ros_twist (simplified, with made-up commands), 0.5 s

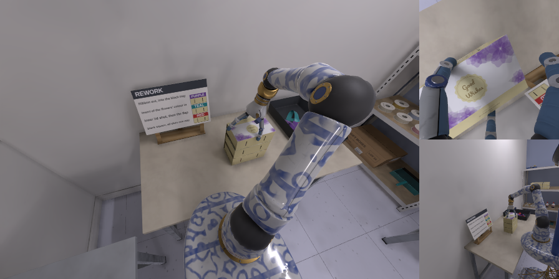R 449 -184 220, -4 28 -96, 85 52 11, 142, tips 0 -73 150, 83 48 138, -68 46 144. Base. Camera 13 129 774, 60 -18 -78, -29 -96 0

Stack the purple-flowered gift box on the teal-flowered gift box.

twist: {linear: {x: 0.001, y: -0.001, z: 0.070}, angular: {x: 0.00, y: 0.00, z: 0.00}}
gripper: {position: 0.142}
thumb: {thumb_x: 0.000, thumb_y: -0.028, thumb_z: -0.012}
index: {index_x: 0.013, index_y: 0.009, index_z: -0.009}
middle: {middle_x: -0.020, middle_y: 0.013, middle_z: -0.007}
cmd_vel: {linear: {x: 0.000, y: 0.000}, angular: {z: 0.000}}
